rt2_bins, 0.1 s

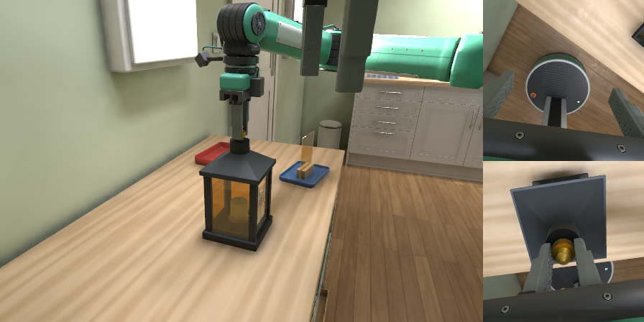R 639 -274 246, 0 0 -100, -39 -92 0, 25. L 576 50 403, 0 0 -100, 0 -100 0, 110. Camera 686 373 434, -7 -93 -37, -100 7 1

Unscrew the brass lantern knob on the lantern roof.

0 128 128 128 128 128 168 255 128 128 128 128 128 128 0
